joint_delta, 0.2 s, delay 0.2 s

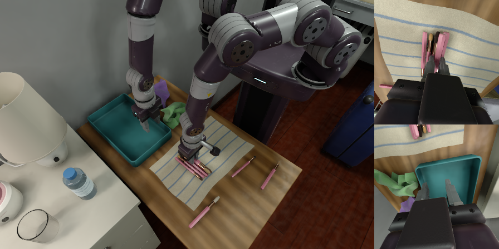R joints -2 45 16 104 0 16 -88, 436 -175 122, 0 0 -100, 100 1 0, 43. L joints -29 56 27 83 0 14 -61, 402 2 29, -1 0 -100, -100 0 1, 14. Torso joints 815. Base. Camera 706 275 790, -43 -42 -80, -68 73 -2

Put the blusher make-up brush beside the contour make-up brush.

L500501500499500501499515 B500500500
